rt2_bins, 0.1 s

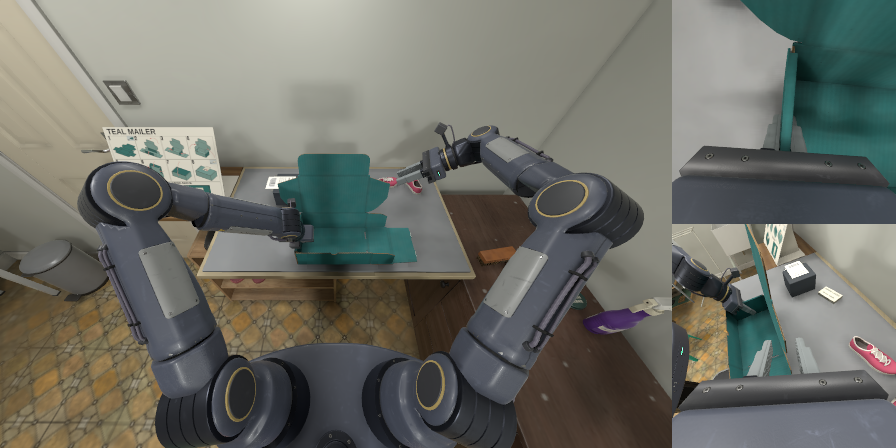R 605 -204 1143, 14 80 -59, 96 -25 -12, 33. L 517 127 934, 42 1 -91, 1 -100 0, 9. Base. Head 0 50. Camera 50 -1 1587, 64 0 -77, 0 -100 0

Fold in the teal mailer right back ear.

0 126 124 125 130 150 109 222 128 129 126 130 127 129 255 128 128 128 128 128
